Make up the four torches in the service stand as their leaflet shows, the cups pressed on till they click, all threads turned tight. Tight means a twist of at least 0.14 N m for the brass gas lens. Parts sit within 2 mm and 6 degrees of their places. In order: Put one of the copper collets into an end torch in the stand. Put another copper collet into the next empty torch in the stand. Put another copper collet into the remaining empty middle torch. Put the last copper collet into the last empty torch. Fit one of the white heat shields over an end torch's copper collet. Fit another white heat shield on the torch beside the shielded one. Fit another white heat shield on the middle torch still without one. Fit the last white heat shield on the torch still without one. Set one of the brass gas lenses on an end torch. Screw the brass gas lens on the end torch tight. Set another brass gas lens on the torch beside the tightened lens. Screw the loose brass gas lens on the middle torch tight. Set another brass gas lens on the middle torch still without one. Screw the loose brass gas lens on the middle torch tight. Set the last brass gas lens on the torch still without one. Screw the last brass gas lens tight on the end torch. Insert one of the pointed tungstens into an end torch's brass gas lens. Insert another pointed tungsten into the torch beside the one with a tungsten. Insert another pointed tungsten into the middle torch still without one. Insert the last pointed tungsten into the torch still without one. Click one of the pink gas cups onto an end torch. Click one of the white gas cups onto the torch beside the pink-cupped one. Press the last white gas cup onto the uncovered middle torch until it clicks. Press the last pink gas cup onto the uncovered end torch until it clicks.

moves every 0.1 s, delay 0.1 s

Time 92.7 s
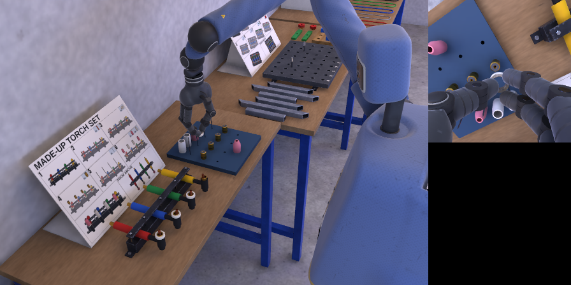C535 R476712577500600502413501451002t500488677i515513679m485511678e570597623

R503499446499479499500e481494483
R504499446499479500500e480496484
R504500447499479500500e478501487
R504503452500481499500e476503487
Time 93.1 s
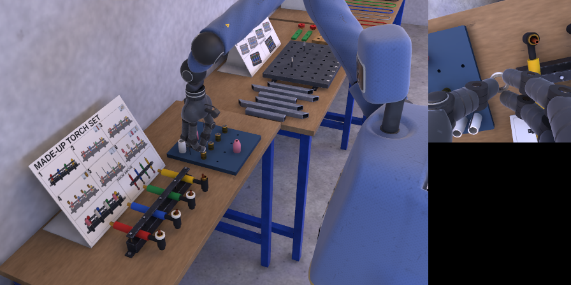C535 R478712552501600502436502423002t500488677i515513679m485511678e562593614

R503508459500484499500e478504487
R502513474499491500500e484506494
R501516489499497500500
R500513499
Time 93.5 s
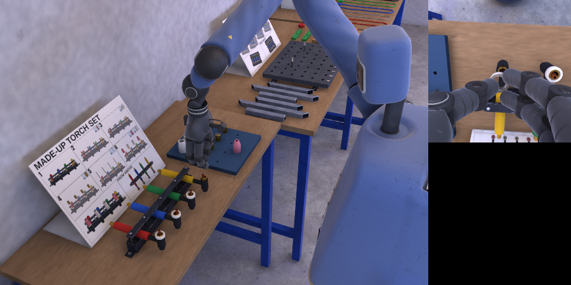C535 R480716536501600503455503411002t500488677i515513679m485511678e553593608

R500509500
R500504499
hold
hold
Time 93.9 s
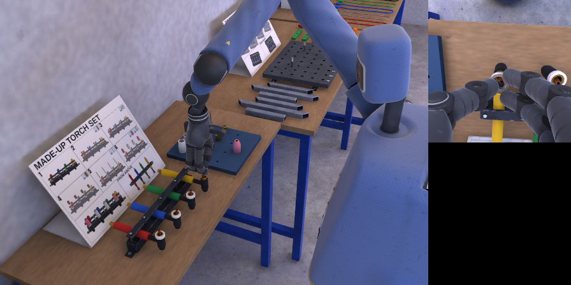C535 R480720536501600502455502411002t500488677i515513679m485511678e551596609

hold
R500505499
R499510498500499499500
R499511498
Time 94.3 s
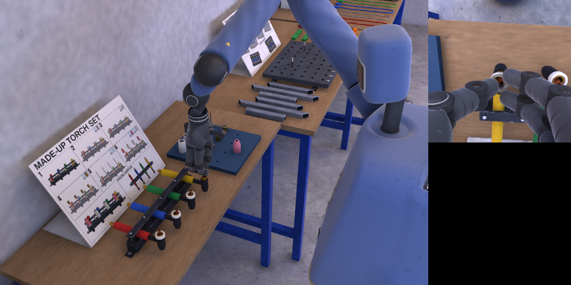C535 R480722535501600502455502411002t500488677i515513679m485511678e550597609

R499508499500500500500
R501506499
R501505499
R500505498
